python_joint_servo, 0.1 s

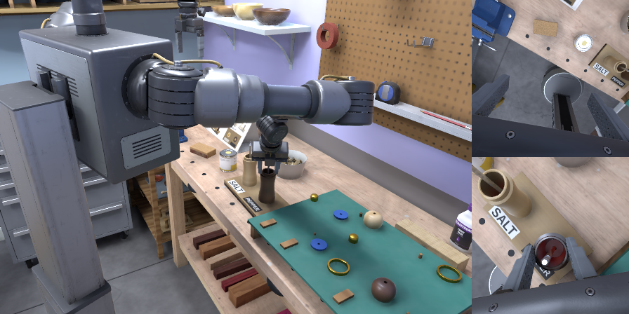R joints 83 33 -106 113 -52 -27 -59, 515 -139 145, 32 27 -91, 65 -76 0, 44. L joints 136 26 -130 88 -75 41 144, 555 290 468, 0 0 -100, 0 -100 0, 110. Torso joints 918. Base. Camera -319 -783 725, 65 61 -45, 69 -72 1
right.servo_j([1.450, 0.579, -1.851, 1.971, -0.910, -0.473, -1.036])
right.gripper.move(0.044)
left.servo_j([2.369, 0.446, -2.276, 1.542, -1.306, 0.710, 2.505])
left.gripper.move(0.110)
torso.move(0.918)
base.move(0.000, 0.000, 0.000)

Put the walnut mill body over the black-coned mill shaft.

right.servo_j([1.445, 0.578, -1.852, 1.968, -0.905, -0.478, -1.042])
right.gripper.move(0.034)
